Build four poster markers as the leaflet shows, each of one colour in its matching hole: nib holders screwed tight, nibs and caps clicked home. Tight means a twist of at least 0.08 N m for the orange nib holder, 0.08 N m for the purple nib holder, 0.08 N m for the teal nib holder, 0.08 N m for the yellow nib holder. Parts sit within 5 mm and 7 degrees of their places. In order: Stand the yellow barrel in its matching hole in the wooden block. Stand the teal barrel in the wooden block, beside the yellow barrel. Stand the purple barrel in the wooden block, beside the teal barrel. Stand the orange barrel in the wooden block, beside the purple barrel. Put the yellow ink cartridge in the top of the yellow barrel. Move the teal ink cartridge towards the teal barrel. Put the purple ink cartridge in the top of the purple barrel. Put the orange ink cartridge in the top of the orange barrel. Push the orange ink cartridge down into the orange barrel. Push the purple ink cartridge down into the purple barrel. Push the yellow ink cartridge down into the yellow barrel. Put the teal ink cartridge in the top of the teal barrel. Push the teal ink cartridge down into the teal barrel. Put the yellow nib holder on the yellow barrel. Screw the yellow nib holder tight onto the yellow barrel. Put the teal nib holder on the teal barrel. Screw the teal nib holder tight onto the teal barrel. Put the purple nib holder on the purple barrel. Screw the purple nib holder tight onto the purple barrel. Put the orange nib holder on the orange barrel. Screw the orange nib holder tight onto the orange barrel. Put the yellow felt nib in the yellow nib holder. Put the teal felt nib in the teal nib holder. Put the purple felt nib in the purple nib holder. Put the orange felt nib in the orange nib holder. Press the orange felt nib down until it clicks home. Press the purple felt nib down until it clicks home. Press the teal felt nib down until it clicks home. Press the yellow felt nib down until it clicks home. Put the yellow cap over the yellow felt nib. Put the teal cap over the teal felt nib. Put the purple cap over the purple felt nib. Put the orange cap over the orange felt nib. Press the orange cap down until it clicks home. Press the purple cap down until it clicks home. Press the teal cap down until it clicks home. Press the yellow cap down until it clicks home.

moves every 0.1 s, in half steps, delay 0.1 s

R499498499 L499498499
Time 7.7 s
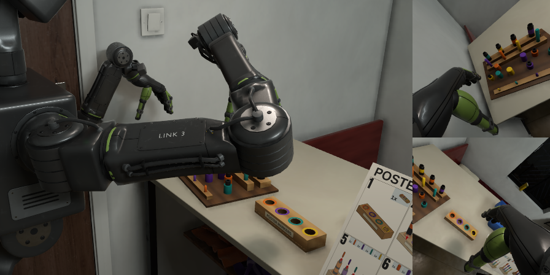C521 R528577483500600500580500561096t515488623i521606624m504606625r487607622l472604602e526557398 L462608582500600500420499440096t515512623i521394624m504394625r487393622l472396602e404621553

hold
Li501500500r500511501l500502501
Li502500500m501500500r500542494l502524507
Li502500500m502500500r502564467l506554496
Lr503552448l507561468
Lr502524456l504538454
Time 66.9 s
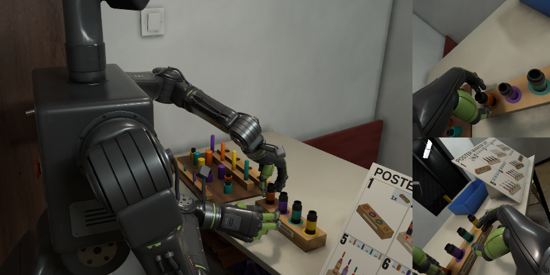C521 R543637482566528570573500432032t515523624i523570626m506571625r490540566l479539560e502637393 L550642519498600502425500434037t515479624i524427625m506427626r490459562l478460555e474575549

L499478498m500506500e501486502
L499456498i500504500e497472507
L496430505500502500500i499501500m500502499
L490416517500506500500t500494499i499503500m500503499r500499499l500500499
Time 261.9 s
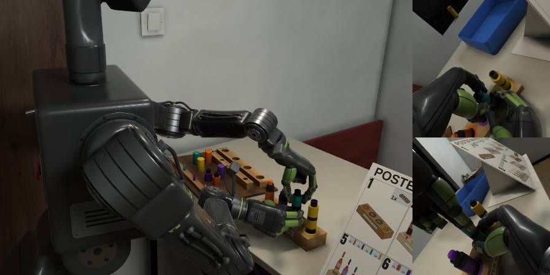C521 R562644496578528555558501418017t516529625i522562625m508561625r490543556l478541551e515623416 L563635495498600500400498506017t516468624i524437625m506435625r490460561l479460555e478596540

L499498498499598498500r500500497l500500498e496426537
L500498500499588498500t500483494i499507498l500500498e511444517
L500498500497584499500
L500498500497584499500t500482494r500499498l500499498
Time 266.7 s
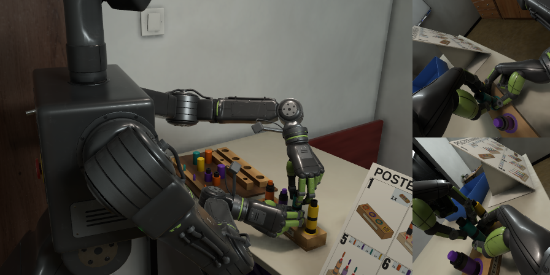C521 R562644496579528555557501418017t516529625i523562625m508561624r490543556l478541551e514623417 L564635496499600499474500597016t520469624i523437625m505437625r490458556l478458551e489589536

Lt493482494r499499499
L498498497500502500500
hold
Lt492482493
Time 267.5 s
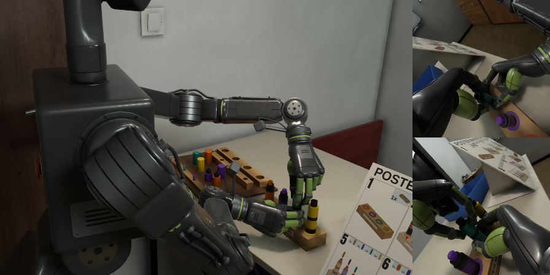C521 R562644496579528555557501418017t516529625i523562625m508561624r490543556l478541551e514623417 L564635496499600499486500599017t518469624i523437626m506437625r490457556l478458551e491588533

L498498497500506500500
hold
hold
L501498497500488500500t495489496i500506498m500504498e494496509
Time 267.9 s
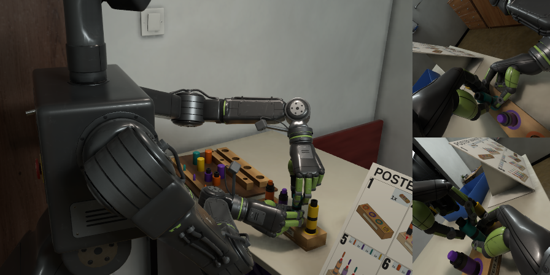C521 R562644496579528555557501418017t516529625i523561625m508561624r490543556l478541551e514623417 L564635496499600499488501599017t517469624i523437625m506437625r490457556l478458551e492588533

L503498498500474500500t499498500i500501500m500501500
L502496499500468500500t500502500i500498500m500498500
Rt500524492i499491497m498488496 L499496498500468500500t500503500i499496500m500496500
Rt500508498i500497499m499496499 L498496497500474500500t499507500i500491500m500492500r500501501l500501501
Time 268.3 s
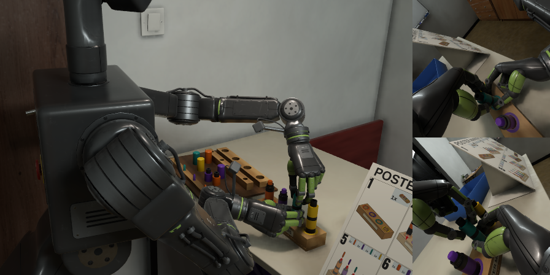C521 R562644496579527555558501418017t516529625i523562625m508561625r490543556l478541551e515623417 L564635496499600499466500594022t518472625i523435626m506436625r490457556l478458551e487588537

Rt500499500i500501500m500500499 L498496497500478500500t498508500m500492500r500501502l500500503
R499498496t501496500i500503500m501502499 L499498498502456499500t498506500r500500505l500501504
Rt501495500i500505500m501504499 L499500498502428499500t499502500i500499500r500501504l501502506
Rt500493499i500509500m500509500r500498504l500499501 L496498498500416500500t499500500r500502507
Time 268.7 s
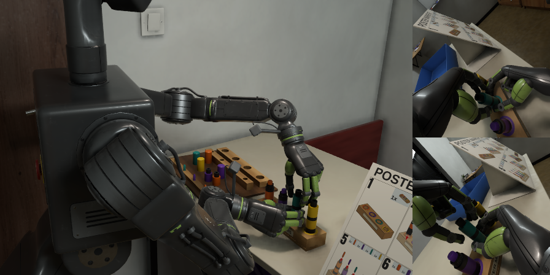C521 R562644496578528556558501418024t516525625i523565625m508564624r490543556l478541551e515623416 L564635496499600500437499578037t516479625i524427626m506428625r490458560l478459555e481589542

Rt499496499i500506500m499507501r500499504l501498505 L497496495500414500500r500501505l501501502e469520511
R497498495t499499500r500498507l501499504 L497498492500414500500r500501504l500500502e478552489
R489494488t499501500m499501501 L498500494500404500500r500500502e491580462
R476490480r500500504l500500502 L501496497500398500500e506572452
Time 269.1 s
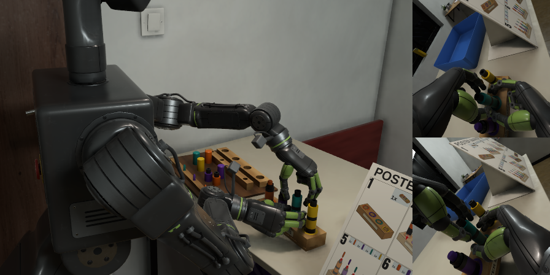C521 R561644495578527556558501418034t515522624i523571625m507571625r490540562l478540555e515624415 L563635496499600500403499523036t515479625i524428626m506428625r490460565l478460558e476598540

R461484471500498500500m499500500r500500502 L499482498500430500500
R448480466t500501500r500500502l500500502 L499464498502472499500l501501501
R442480472500494500500r500500502 L497446502501496502500
R441482485500492500500r500500502l500500502e495512482 L493432507501506502500
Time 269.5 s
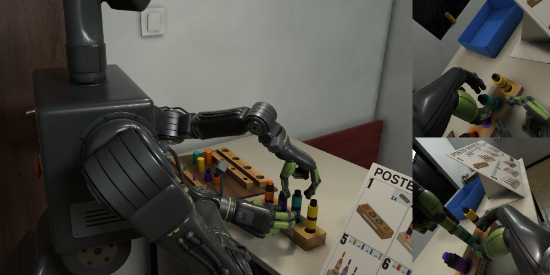C521 R551640489577528558560501420033t515523624i523571625m506571625r490540565l478540557e513628409 L563628496500600499400500492036t515479625i524428626m506428625r490460566l479461560e479601536

R452486494502492499500e497506492 L478432525500514500500
R466488499502494499500 L462440543500518500500
R481492501l501500501 L450458558500520500500
L445476564500520500500
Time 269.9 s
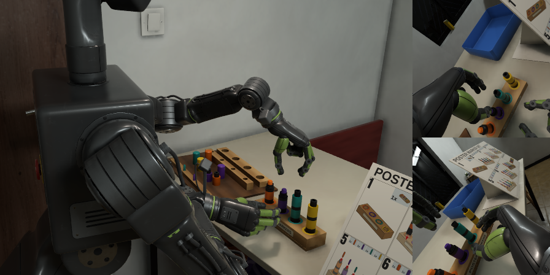C521 R543638489574528561563501423033t515523624i523571625m506571625r490540566l478540559e513629408 L556616505500600500400500504036t515479625i524428626m506428625r490460566l479461560e472594544

R499498498l501499501 L447498560501518502500
L456512549501516502500
L471520532500512500500
L484522516500508500500
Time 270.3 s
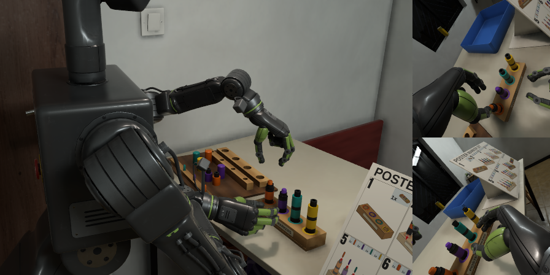C521 R543638489574527561563501422033t515523624i523571625m506571625r490540566l479539560e513629408 L547618516500600500401500516036t515479625i524428626m506428625r490460566l479461560e459593551

L495516503
hold
L499498498
hold
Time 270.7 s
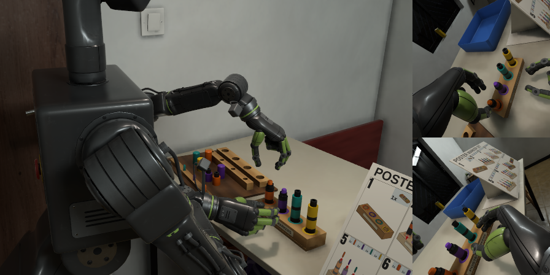C521 R543638489574527561563501422033t515523624i523571625m506571625r490540566l479539560e513629408 L546620517499600500402499517036t515479625i524428626m506428625r490460566l479461560e457593551

L501496497
R503498493 L505498494500502500500 B499501501
R509498489500502500500 L511498488 B498502504
R516498484 L519498482500502500500 B496504508
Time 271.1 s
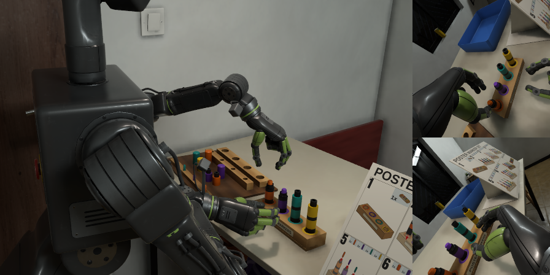C521 R544638488574528561563501422033t515523624i523571625m506571625r490540566l479539560e513629408 L547620516499600500402499518036t515479625i524428626m506428625r490460566l479461560e457594550

R522496478500504500500 L526496478500504500500 B494505511
R527498472500506500500 L532496472500506500500 B493507513
R531498468500506500500 L539498465500508500500 B492508516
R538498464500508500500e523496476 L547498463500508500500 B491509518
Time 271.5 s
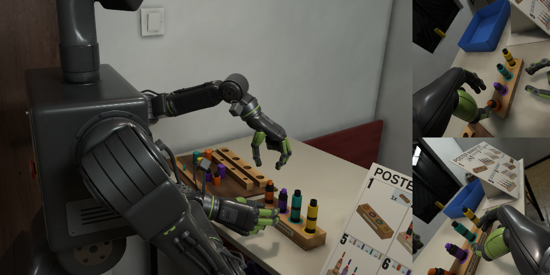C521 R543638488574528561563501423033t515523624i523571625m506571625r490540566l479539560e512629408 L547620516499600499402499518036t515479625i524428626m506428625r490460566l479461560e457595549

R542498462502508499500e525494475 L550498460500508500500 B489509520
R545496459502508499500e523496472 L552496455502508499500 B489510521
R544498456500510500500e522498471 L552496454502508499500 B489511522
R545498457500510500500 L555498455499508498500 B489511522
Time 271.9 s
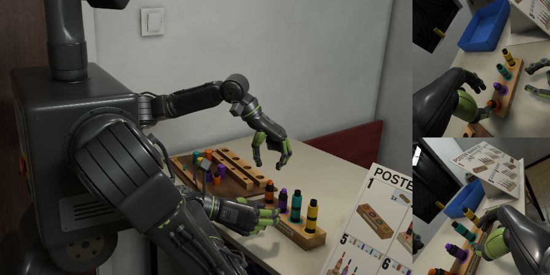C521 R543638488574528561563501423033t515523624i523571625m506571625r490540566l479539560e513628408 L547620516499600500402499518036t515479625i524428626m506428625r490460566l479461560e457595546

R545498460500508500500 L554498457499508498500 B488510521
R542496460500508500500 L551498458500508500500 B489510520
R540496460500508500500 L547496459502508499500 B490510519
R537498467500508500500e518494478 L543498464502506499500 B491509518
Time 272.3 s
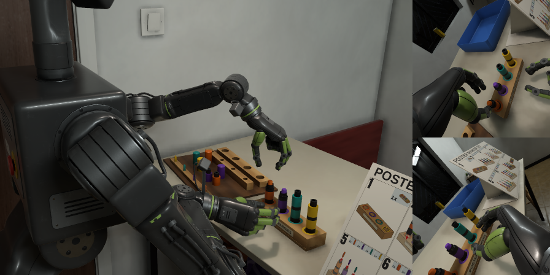C521 R543638488574528561563501423033t515523624i523571625m506571625r490540566l479539560e512628407 L547620516499600499402499518036t515479625i524428626m506428625r490460566l479461560e455594542

R531500472500506500500e518494481 L539498469500506500500 B492507515
R526498475499506498500e512496484 L533498475500506500500 B493506513
R522498480e510498487 L524498479 B495505510
R512498486502502499500 L515496485 B497503507
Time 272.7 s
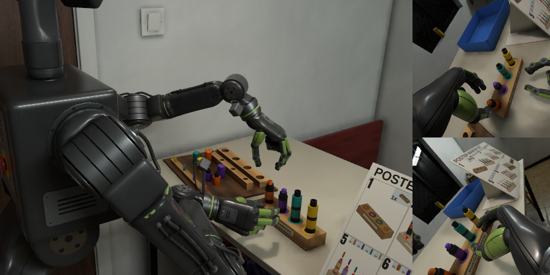C521 R543638488574528561563500423033t515523624i523571625m506571625r490540566l479539560e512627408 L546620516499600500402499518036t515479625i524428626m506428625r490460566l479461560e453592539

R506498493 L508498493499502498500
hold
L499498498500500500500
hold
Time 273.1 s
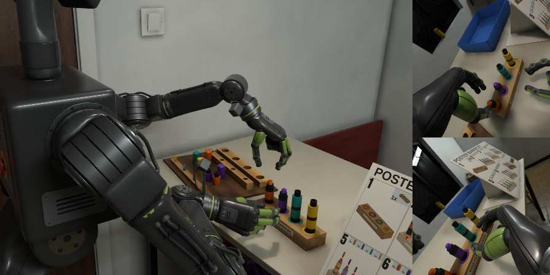C521 R544638488574527561563501423033t515523624i523571625m506571625r490540566l479539560e512627407 L547620516499600499402499518036t515479625i524428626m506428625r490460566l479461560e453592539

hold
hold
hold
L496498502500498500500
L486498514500488500500
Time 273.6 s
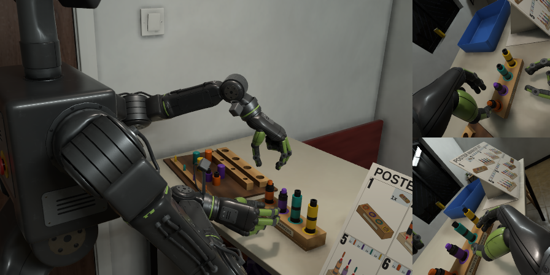C521 R543638488574527561563501423033t515523624i523571625m506571625r490540566l479539560e512627407 L547620516499600499402499518036t515479625i524428626m506428625r490460566l479461560e453592539

L474498528500476500500
L466500538500468500500
L461500542500464500500
L461502542500462500500
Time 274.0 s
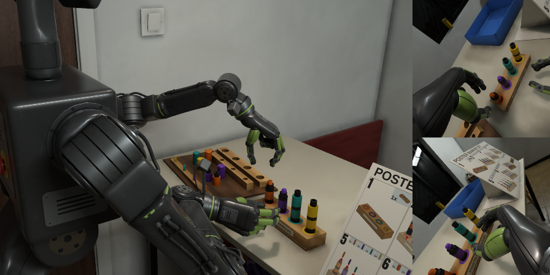C521 R543638488574527561564501423033t515523624i523571625m506571625r490540566l479539560e512627407 L541620523499600499400499499036t515479625i524428626m506428625r490460566l479461560e446594543

L462502544500462500500
L462504544500462500500
L462504544501462502500
L463504541501462502500
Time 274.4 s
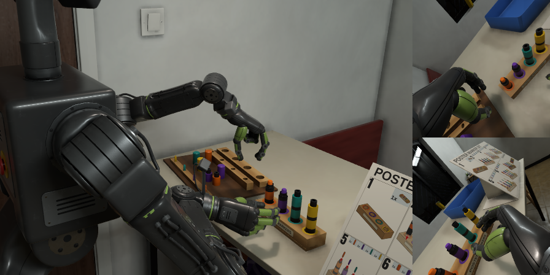C521 R543638488574527561564501423033t515523624i523571625m506571625r490540566l479539560e512627407 L533621533500600499404500471036t515479625i524428626m506428625r490460566l479461560e439596546

L463506541502462499500
L463508541502462499500
L462508544501462502500
L463508543501464502500
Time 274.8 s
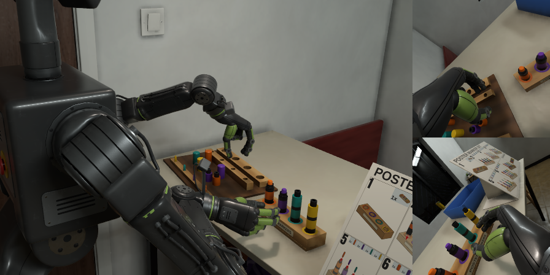C521 R543638488574527561564501423033t515523624i523571625m506571625r490540566l479539560e512627407 L525623542500600499417500445036t515479625i524428626m506428625r490460566l479461560e433598548

L463510541500464500500e478500509
L464514538500462500500
L465516540500462500500
L465518540501462502500
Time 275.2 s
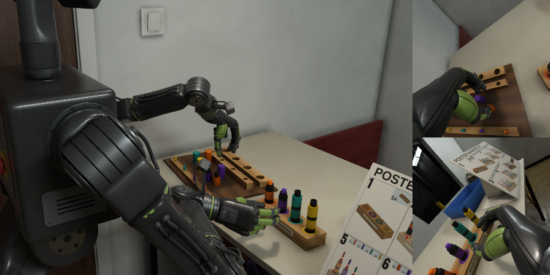C521 R543638488574527561564501423033t515523624i523571625m506571625r490540566l479539560e512627407 L517626551500600499435499424036t515479625i524428626m506428625r490460566l479461560e429599549

L465522540501462502500
L467526537500462500500
L470532534500464500500
L474538528503464501500
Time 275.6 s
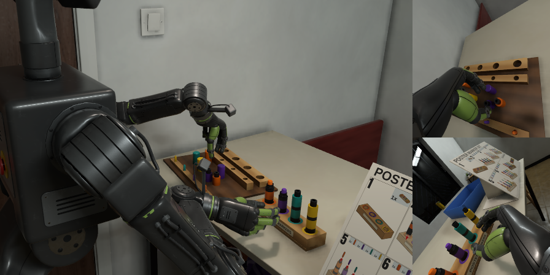C521 R543638488574527561563501423033t515523624i523571625m506571625r490540566l479539560e512627407 L510632560500600499459499409036t515479625i524428626m506428625r490460566l479461560e426602548

L479544522503464501500
L487544512500470500500
L494536502500480500500
L499520498500490500500
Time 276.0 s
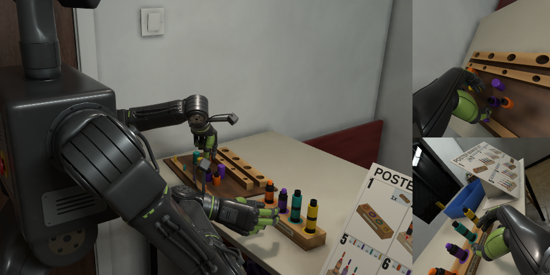C521 R543638488574527561563501423033t515523624i523571625m506571625r490540566l479539560e512627407 L506641565500600499482499402036t515479625i524428626m506428625r490460566l479461560e426606545

L499506498
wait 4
L499496498
hold
L497496499
hold
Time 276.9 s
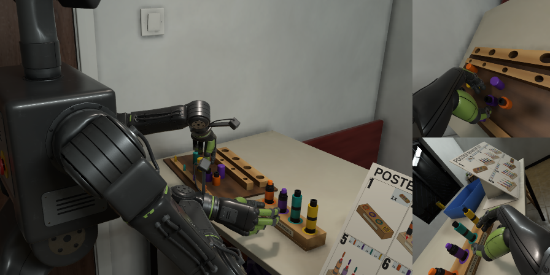C521 R543638488574527561563501423033t515523624i523571625m506571625r490540566l479539560e512627407 L506643565500600499485499401036t515479625i524428626m506428625r490460566l479461560e427606545

L499496498
L501500497
L501512497
L500526496503498501500
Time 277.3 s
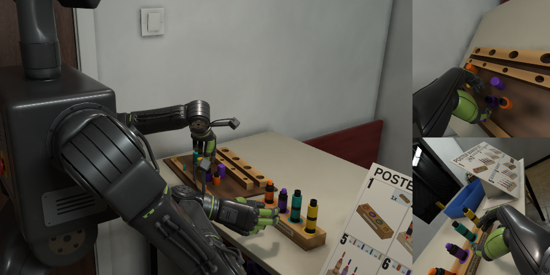C521 R543638488574527561563501423033t515523624i523571625m506571625r490540566l479539560e512627407 L506644565500600499485499401036t515479625i524428626m506428625r490460566l479461560e427607545

L499528498e500504496
L499524498
L499520498
L498520496t500494500i500506500m500505500
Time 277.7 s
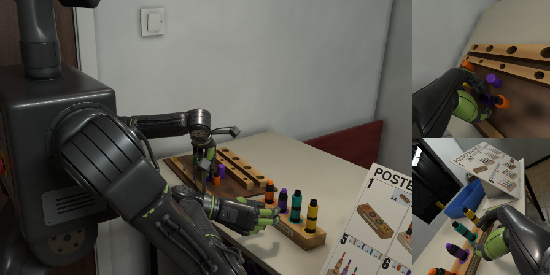C521 R543638488574527561563501423033t515523624i523571625m506571625r490540566l479539560e512627407 L506650565499600500486500401036t515479625i524428626m506428625r490460566l479461560e426608544

L501514497
L501508497i500506500
Lt500495500i500506500m500505500
Lt500495500i500506500
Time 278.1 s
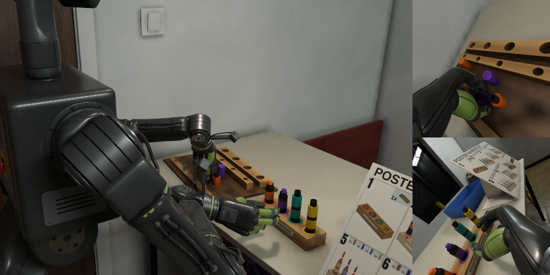C521 R543638488574527561563501423033t515523624i523571625m506571625r490540566l479539560e512627407 L506653565499600500486500401024t515473625i524435626m506433625r490460566l479461560e426609543

Lt500495500i500506500m500505500
Lt500500499i500501499m500505500
Lt500498499i500503499m501500500
Lt501490498i499506499m500502499r500500499l500500499
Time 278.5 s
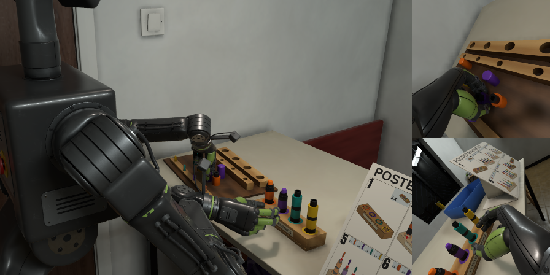C521 R543638488574527561563501423033t515523624i523571625m506571625r490540566l479539560e512627407 L506653565499600500486500401020t515473625i524438626m506437626r490460566l479461560e426609543

Lt501484496i499508498m500504498r500500497l501500497
Re481514495 Lm500505498
Re461528490 Li498509497m500506497r500500497l501499497
Re451532490 Lt502486496r500500497l501500497
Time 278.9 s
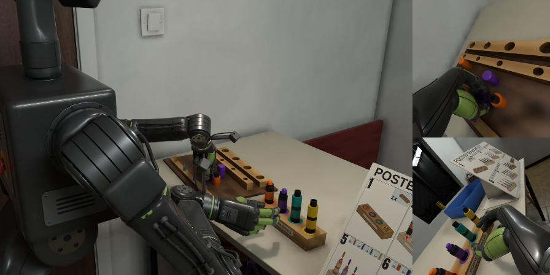C521 R544638488574527561563501423033t515523624i523571625m506571625r490540566l479539560e508630406 L506653565499600500486500401017t515470624i524438626m506437625r490460563l479461557e426609543

Re447530491 Ll500500498
Re452524494 Lr500500497l500500498
hold
Lr500499497l500499498
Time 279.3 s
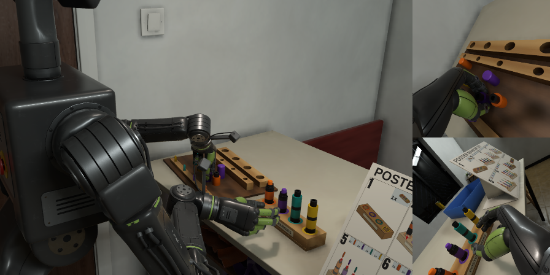C521 R543638488574527561563501423033t515523624i523571625m506571625r490540566l479539560e499635405 L506653565499600500486500401018t515470624i524438626m506437625r490460560l479461554e426609543

hold
hold
R498500512500504500500 L499478498r500499498l500499498
R496504527500510500500 L500458496
R496506543500516500500 L506436489499500498500
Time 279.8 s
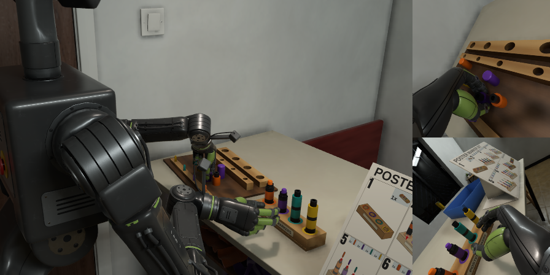C521 R543638490576527560562501421033t515523624i523571625m506571625r490540566l479539560e497634410 L506650565499600500486500401018t515470624i524438626m506437625r490459557l478459552e427608544

R495506547500518500500e486480577 L517426478497500497500r499498499l500499500
R495504541500514500500e495476569 L534424460495502498500
R499504530500510500500e499478552 L548432444495500498500
R515506522501506502500e511478539 L557444432494500496500
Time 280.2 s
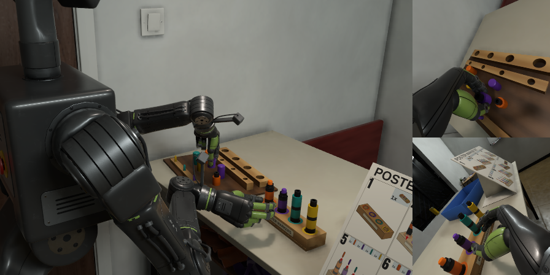C521 R543640500582527551553500415033t515523624i523571625m506571625r490540566l479539560e495630424 L512636559501600498485498401018t515470624i524438626m506437625r490457556l478458551e435604543

R530508520e525474529 L559454428
R539510521e528472527 L562462430497500497500
R541512522e526470528 L565468426496500495500
R535510518e519474525 L564476424494500496500e568478460
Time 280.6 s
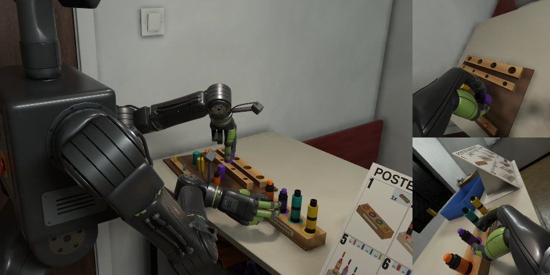C521 R550643505583527549551501414033t515523624i523571625m506571625r490540566l479539560e501624430 L525626544504600494485495401017t515470624i524438626m506437625r489457556l478458551e450601536

R527506513e515480520 L564478422494500496500e564462467
R516502507e510486513 L565480422496500495500t503485496e562448473
R508500503500500500500e508490510 L566486424496500495500t503484495i499510497m500506498e559442470
R503500501 L566490424496500495500t503482495i498511497m499507498e558444462
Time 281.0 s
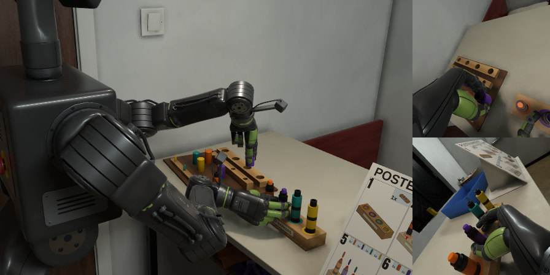C521 R555644508583527549551501414033t515523624i523571625m506571625r490540566l479539560e503621433 L540623528507599491485492401018t515470625i524438626m506437625r489457556l478458551e464591529

Rt500505500i500496500m500495500 L564496424495500498500t503481494i498511496e557458444
L558504431495500498500e549472439
R499496498i500496500m500495500 L549514439496502495500m500507497e538476450
Rt500504500i500496500m500495500 L530520462t502482494e521482472
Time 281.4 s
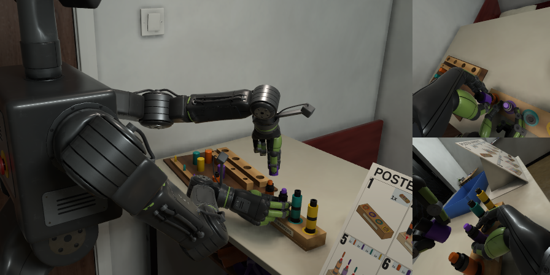C521 R555645508583527549551501414025t515527624i523567625m506566625r490540566l479539560e503621433 L553623513508599487485489402017t516470624i524438626m505437625r489457556l478458551e474583518

Rt500504500i500496500m500495500 L513524484499500498500e510488487
Rt500501500i500496500m500498500 L503518497
Rt500499500i500496500m500501500
Rt500507498i500498499m500496498
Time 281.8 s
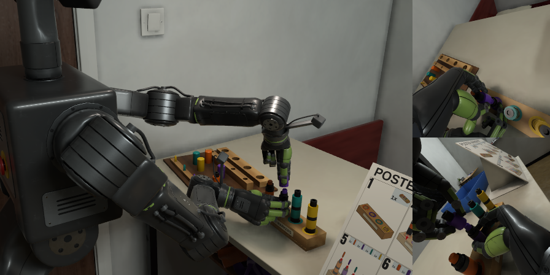C521 R555644508583527549551501414021t515528625i524564625m506564626r490540566l479539560e503621433 L557628509509599487485488402017t516470624i524438626m506437625r489457556l478458551e475582516

Rt501520494i499494498m500491496r500500497l500500498
Rt503530489i498489496m499486494l501500497
Rt504531487i498486495m499485493r500500497
Rt503530488r500500497l501501497
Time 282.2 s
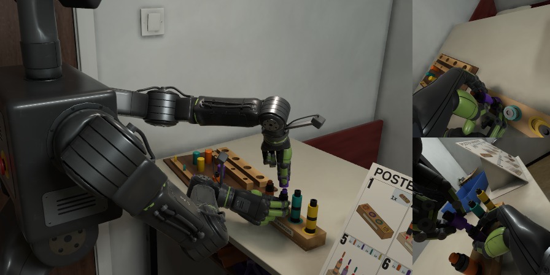C521 R555644508583527549551501414018t515531624i523563625m506563625r490540564l479539558e503621433 L557628509510599487485488402017t516470624i524438626m506437625r489457556l478458551e475582516

Rr500500497
Rr500500497l500500498 L497498499
Rr500500497l500500498 L496498500
hold
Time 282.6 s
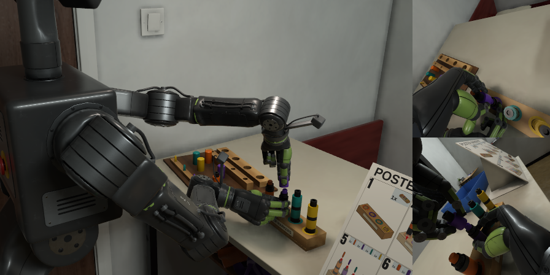C521 R555644508583527549551501414017t515531624i524563625m506563625r490540561l479539555e503621433 L556628509510599487485488402017t516470624i524438626m506437625r489457556l478458551e475582516

Rr500501497l500501498
Lt501482494
hold
Rr500501498l500501498 L499500498
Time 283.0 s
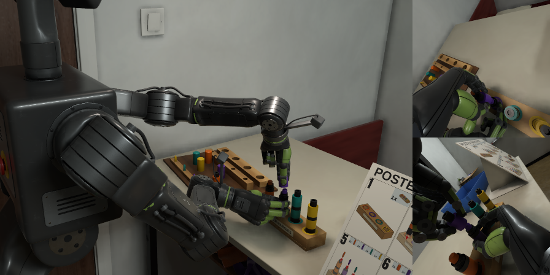C521 R555644508583527549551501414017t515531624i524563625m506563625r490541558l479540553e503621433 L556628509510599487485488402017t515470624i524438626m506437625r489457556l478458551e475582516

L500506496502500499500e503496497
L500512494504500500500e506492493
Rr499502499 L500512496505500502500e507490491
L500508496e505494491
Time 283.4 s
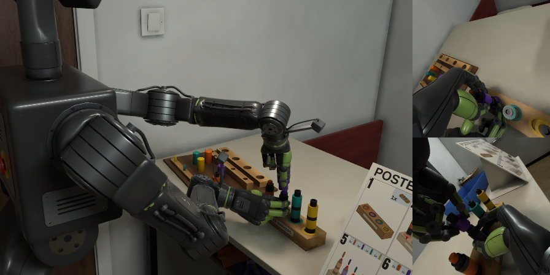C521 R555644508583527549551501414017t515531624i524563625m506563625r490542556l478541551e503621433 L557630509509599489485490402017t515470624i524438626m506437625r489457556l478458551e476581515

L498508496e503496497
L499506498e502492499
L501502497e503492497
L502498495505500502500e510494483
